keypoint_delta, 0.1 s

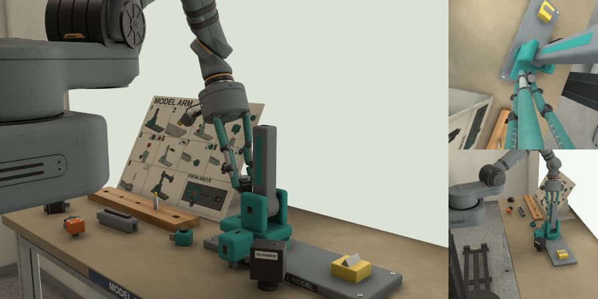R 33 246 956, 20 91 -37, 37 -42 -83, 29. Base. Camera 373, 0 19 98, 100 1 0

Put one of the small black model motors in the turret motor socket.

R484505494513495491520495506 B500500500
